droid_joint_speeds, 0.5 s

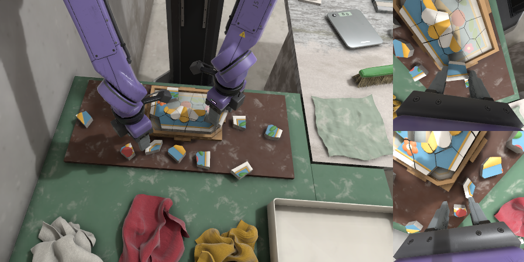R joints 116 -2 20 81 -15 -46 91, 546 -111 64, 0 0 -100, 72 70 0, 47. L joints 130 -9 17 104 -7 -31 90, 459 106 79, 0 0 -100, -77 63 0, 50. Torso joints 730. Camera 859 32 704, -48 1 -88, -6 100 5

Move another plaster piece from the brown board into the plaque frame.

[-0.08, 0.06, -0.01, -0.14, 0.02, -0.09, 0.10, 0.50, 0.04, -0.13, -0.01, 0.02, 0.20, 0.03, 0.31, 0.57, 0.001]
